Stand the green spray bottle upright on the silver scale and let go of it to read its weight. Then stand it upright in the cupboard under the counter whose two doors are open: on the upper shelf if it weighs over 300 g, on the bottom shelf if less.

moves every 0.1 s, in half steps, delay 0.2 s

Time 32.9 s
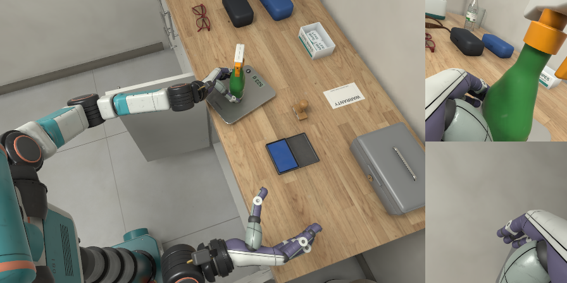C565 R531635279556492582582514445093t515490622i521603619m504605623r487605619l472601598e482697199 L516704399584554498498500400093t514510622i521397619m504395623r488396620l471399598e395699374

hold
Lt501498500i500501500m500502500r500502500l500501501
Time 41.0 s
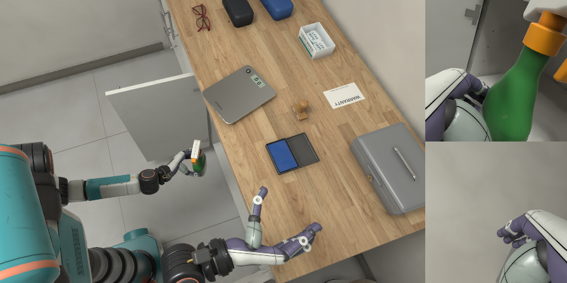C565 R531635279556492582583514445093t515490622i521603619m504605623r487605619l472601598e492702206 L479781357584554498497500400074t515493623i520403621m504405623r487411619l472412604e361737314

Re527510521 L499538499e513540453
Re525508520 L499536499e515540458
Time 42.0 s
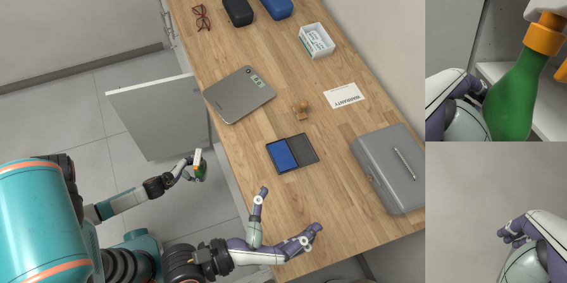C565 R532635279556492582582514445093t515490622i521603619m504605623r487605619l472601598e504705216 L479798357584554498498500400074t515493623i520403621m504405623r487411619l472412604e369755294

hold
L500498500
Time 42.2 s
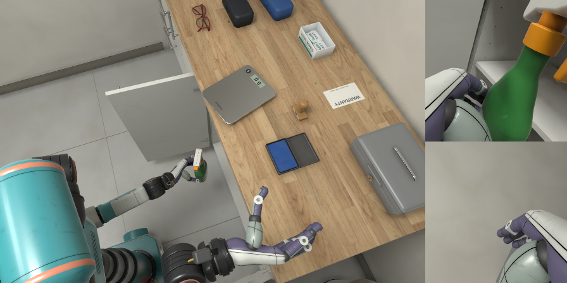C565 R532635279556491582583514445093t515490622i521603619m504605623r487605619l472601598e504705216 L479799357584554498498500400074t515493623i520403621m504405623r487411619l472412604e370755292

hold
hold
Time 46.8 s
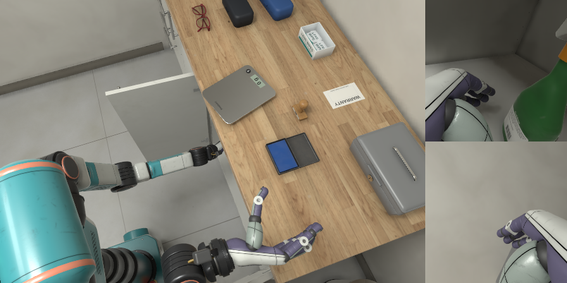C565 R532635279556492582583514446093t515490622i521603619m504605623r487605619l472601598e504706216 L519803385583554483480500402093t515511622i521397619m504395623r488394619l471398598e405756338

L415480496
L424482494
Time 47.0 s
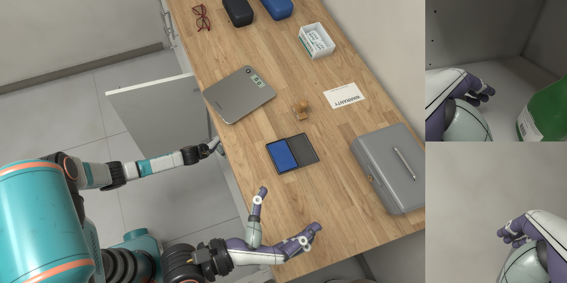C565 R531635279556491583583514446093t515490622i521603619m504605623r487605619l472601598e504706216 L509801385583554483480500402093t515511622i521397619m504395623r488394619l471398598e394756339

L435484494e429492505
L453488498
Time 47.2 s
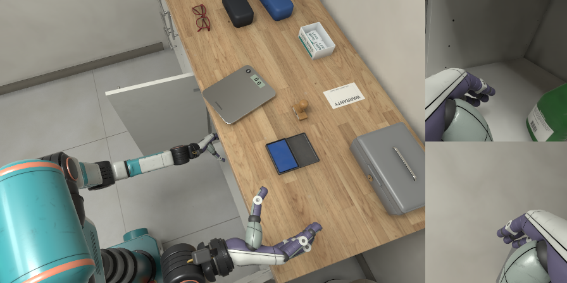C565 R532635279556491582583514445093t515490622i521603619m504605623r487605619l472601598e504706216 L503799384583554483480500402093t515511622i521397619m504395623r488394619l471398598e384756339

L472492500
L486496500
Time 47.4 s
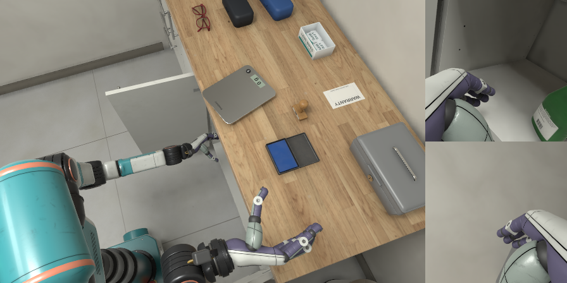C565 R532635279556491582582514445093t515490622i521603619m504605623r487605619l472601598e504706216 L497798384583554483480500402093t515511622i521397619m504395623r488394619l471398598e378755340

L494500500
hold
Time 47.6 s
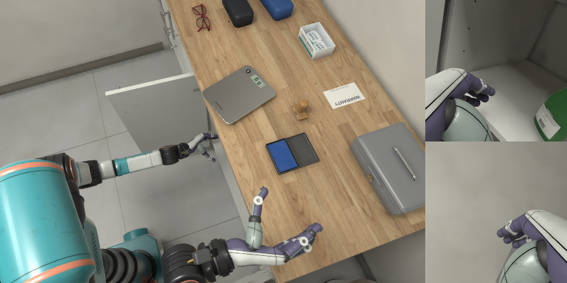C565 R532635279556491582582514445093t515490622i521603619m504605623r487605619l472601598e504706216 L496798384583554483480500402093t515511622i521397619m504395623r488394619l471398598e376755340

hold
L500498500
hold
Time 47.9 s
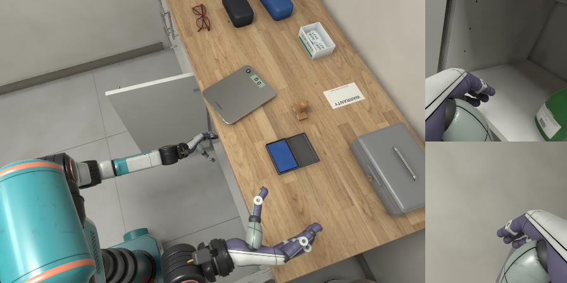C565 R531635279556492582583514445093t515490622i521603619m504605623r487605619l472601598e504706216 L495798384583553483480500402093t515511622i521397619m504395623r488394619l471398598e376755340

hold
L501500499
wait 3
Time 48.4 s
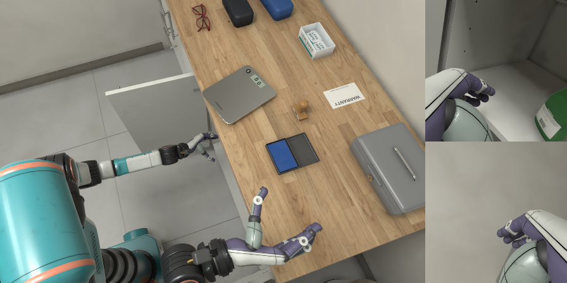C565 R531635279556491582583514445093t515490622i521603619m504605623r487605619l472601598e504706216 L496798384583553483480500402093t515511622i521397619m504395623r488394619l471398598e376755340

hold
R497498500 L500498500
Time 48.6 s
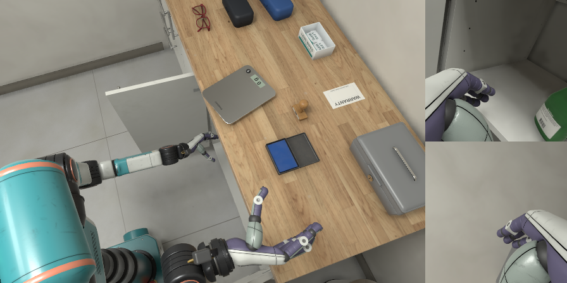C565 R532635279556492582582514445093t515490622i521603619m504605623r487605619l472601598e504706216 L496798384583554483480500402093t515511622i521397619m504395623r488394619l471398598e377755340

hold
L499500501
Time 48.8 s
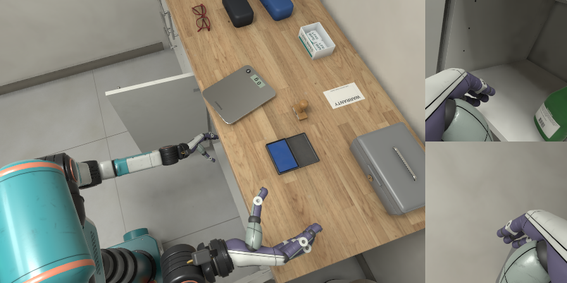C565 R531635278556491582582514445093t515490622i521603619m504605623r487605619l472601598e504706216 L496798383583553483480500402093t515511622i521397619m504395623r488394619l471398598e377755340

hold
hold
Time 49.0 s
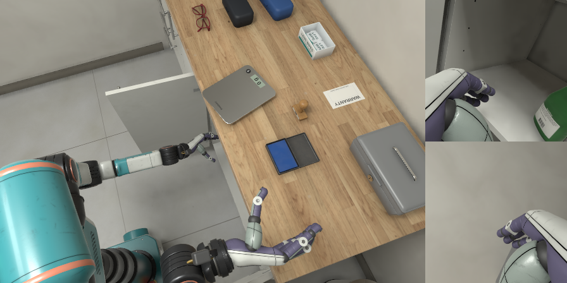C565 R531635279556492582582514445093t515490622i521603619m504605623r487605619l472601598e504706216 L496798384583554483480500402093t515511622i521397619m504395623r488394619l471398598e377755340

L500498500
hold
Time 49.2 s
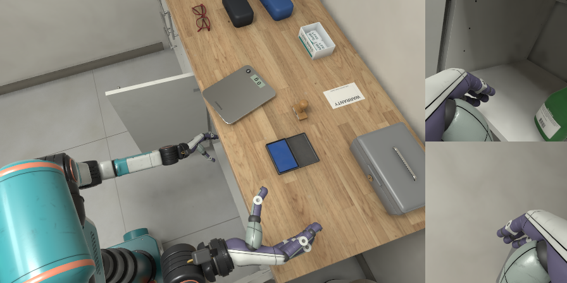C565 R531635279556491582583514445093t515490622i521603619m504605623r487605619l472601598e504706216 L496798384583554483480500402093t515511622i521397619m504395623r488394619l471398598e377755340

L501498499
hold
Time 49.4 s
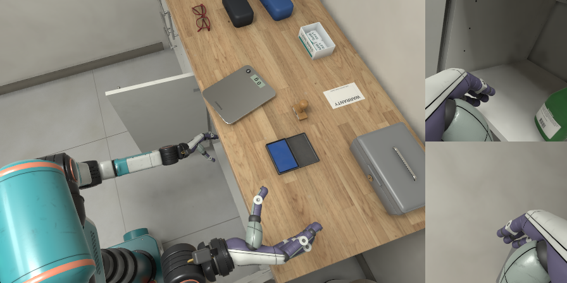C565 R531635279556491582583514445093t515490622i521603619m504605623r487605619l472601598e504706216 L496798384583554483480500402093t515511622i521397619m504395623r488394619l471398598e377755340

hold
hold
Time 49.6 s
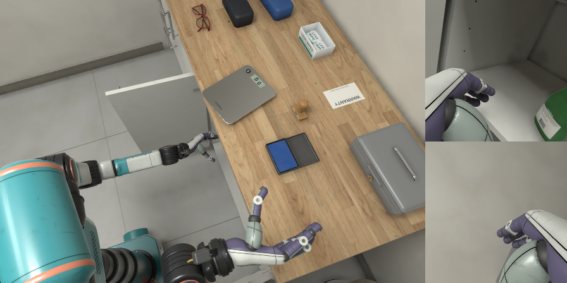C565 R531635279556491582583514445093t515490622i521603619m504605623r487605619l472601598e504706216 L496798384583553483480500402093t515511622i521397619m504395623r488394619l471398598e377755340

hold
hold
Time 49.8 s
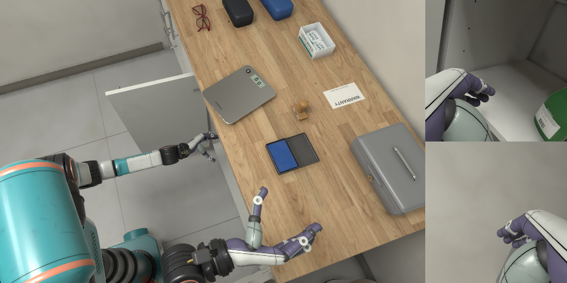C565 R531635279556491582583514445093t515490622i521603619m504605623r487605619l472601598e504706216 L496798384583554483480500402093t515511622i521397619m504395623r488394619l471398598e377755340

hold
hold
hold
R499498499
R500500500 L499500499
R501500499 L501500499
hold
hold
hold
hold
hold
hold
hold
hold
hold
hold
hold
hold
hold
hold
hold
R497498500 L497498500
L499500501
L497500503
R499500501
hold
hold
hold
L501498499
hold
hold
hold
hold
hold
hold
R499498499
hold
hold
R500500500 L500500500
R501500499 L501500499
hold
hold
L500498500
hold
L497500500
L497500500
hold
hold
hold
hold
hold
hold
hold
hold
L500498500
L500500503
hold
R499498499
hold
hold
hold
hold
hold
hold
hold
hold
hold
hold
hold
hold
hold
hold
hold
hold
L503498497
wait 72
done
